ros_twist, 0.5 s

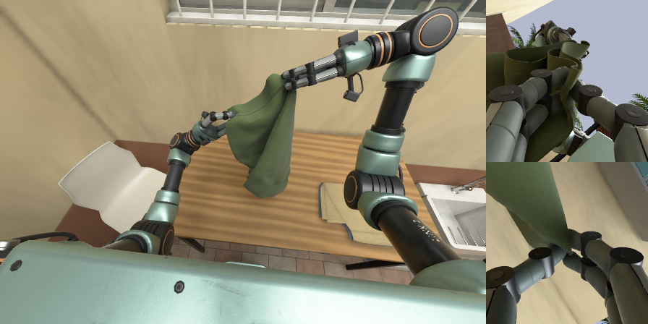R 500 -58 614, -12 93 -34, -88 5 47, 0, tips 0 -9 145, 12 3 147, -12 3 147. L 511 78 487, 3 -79 61, -30 58 76, 0, tips 0 8 146, 12 -4 147, -12 -4 147. Base. Camera 126 7 831, 56 6 -83, 10 -99 0

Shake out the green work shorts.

right_twist: {linear: {x: 0.017, y: -0.016, z: -0.016}, angular: {x: 0.00, y: -0.01, z: -0.22}}
right_gripper: {position: 0.000}
right_thumb: {thumb_x: 0.000, thumb_y: 0.000, thumb_z: 0.000}
right_index: {index_x: 0.000, index_y: 0.000, index_z: 0.000}
right_middle: {middle_x: 0.000, middle_y: 0.000, middle_z: 0.000}
left_twist: {linear: {x: 0.011, y: 0.022, z: 0.059}, angular: {x: 0.23, y: -0.37, z: 0.33}}
left_gripper: {position: 0.000}
left_thumb: {thumb_x: 0.000, thumb_y: 0.000, thumb_z: 0.000}
left_index: {index_x: 0.000, index_y: 0.000, index_z: 0.000}
left_middle: {middle_x: 0.000, middle_y: 0.000, middle_z: 0.000}
cmd_vel: {linear: {x: 0.000, y: 0.000}, angular: {z: 0.000}}
